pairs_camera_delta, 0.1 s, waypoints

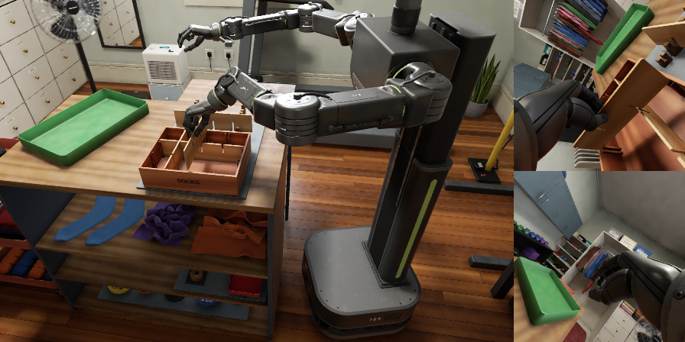R -269 -458 1346, -72 63 27, -64 -47 -61, 13, tips 12 27 105, 20 52 105, 5 52 105, -8 34 56, -18 33 50. L -183 -113 1081, -21 87 44, 97 26 -4, 0, tips 12 -34 104, 20 -44 105, 5 -45 105, -9 -36 47, -18 -35 43. Base. Camera 1320, -2 -77 -64

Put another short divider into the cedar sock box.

R: position x=+0 y=-1 z=+1 rotation rx=+0.0 ry=+0.3 rz=-0.2 grip=-1 thumb thumb_x=+0 thumb_y=-1 thumb_z=-1 index index_x=+0 index_y=+0 index_z=+0 middle middle_x=+0 middle_y=+0 middle_z=+0 ring ring_x=+0 ring_y=+0 ring_z=-1 little little_x=+0 little_y=+0 little_z=+0 | L: position x=+1 y=+30 z=+25 rotation rx=+0.1 ry=-0.2 rz=-0.4 thumb thumb_x=+5 thumb_y=-29 thumb_z=-16 index index_x=-4 index_y=+17 index_z=-9 middle middle_x=-1 middle_y=+14 middle_z=-8 ring ring_x=+1 ring_y=+1 ring_z=+1 little little_x=+0 little_y=+0 little_z=+0 | base forward=+0 left=+1 turn_left=+0.0
